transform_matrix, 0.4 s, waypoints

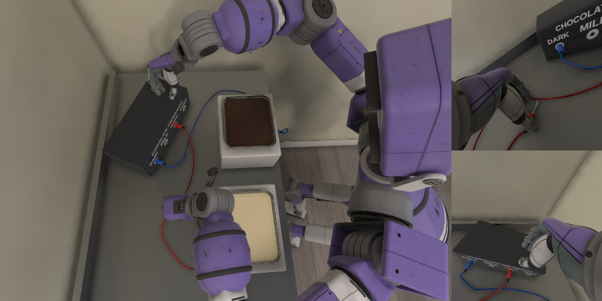R 670 -44 198, 0 26 -97, 98 -20 -6, 24, tips 15 27 125, 23 66 125, 6 66 126, -10 40 66. L 542 213 17, 2 -5 -100, -93 -37 0, 41, tips 11 0 125, 21 -56 125, 4 -57 125, -10 -41 66. Base. Camera 397 280 749, 10 -36 -93, -94 -33 3
right matrix: 0.212 0.977 -0.003 0.670 0.945 -0.204 0.256 -0.044 0.250 -0.057 -0.967 0.198; gripper: 0.024; thumb: 0.015 0.027 0.125; index: 0.023 0.066 0.125; middle: 0.006 0.066 0.126; ring: -0.010 0.040 0.066
left matrix: 0.370 -0.929 0.019 0.542 -0.927 -0.370 -0.053 0.213 0.056 0.002 -0.998 0.017; gripper: 0.041; thumb: 0.011 0.000 0.125; index: 0.021 -0.056 0.125; middle: 0.004 -0.057 0.125; ring: -0.010 -0.041 0.066
base: 0.000 0.000 0.000

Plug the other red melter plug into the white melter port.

right gripper: 0.025; middle: 0.006 0.067 0.126
left matrix: 0.370 -0.929 0.019 0.541 -0.927 -0.370 -0.053 0.213 0.056 0.002 -0.998 0.017; gripper: 0.022; thumb: 0.014 -0.021 0.125; index: 0.021 -0.057 0.125
